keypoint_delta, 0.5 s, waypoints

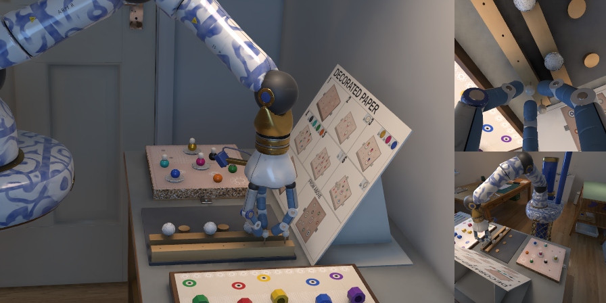R 102 628 1218, 0 100 0, 75 0 67, 20, tips 0 -18 147, 16 9 146, -15 9 146. Base. Camera 1474, 2 37 93, 100 -5 0

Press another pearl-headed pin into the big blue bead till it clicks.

R500509500503500503497500497t500503500i498499500m501499500 B500500500
